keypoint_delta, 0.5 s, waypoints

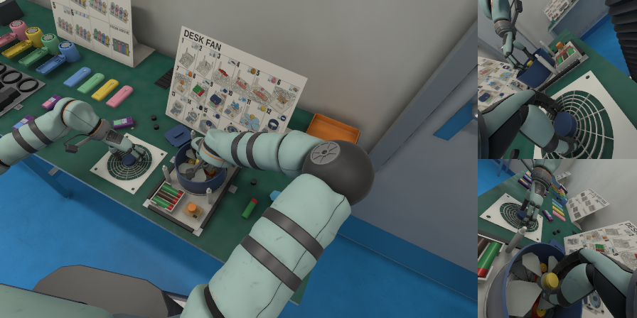R -79 656 419, 0 100 0, -49 0 87, 28, tips 12 19 104, 17 61 105, 3 59 105. L -311 720 460, 1 100 0, -99 0 12, 54, tips 13 -6 104, 18 -72 105, 4 -72 105. Base. Camera 738, 4 84 55, 100 -4 0

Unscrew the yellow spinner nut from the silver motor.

R500500500487500490512501509t500497500i500501500m500502500 L500500500496500501505500500t500500500i500500500m500500500
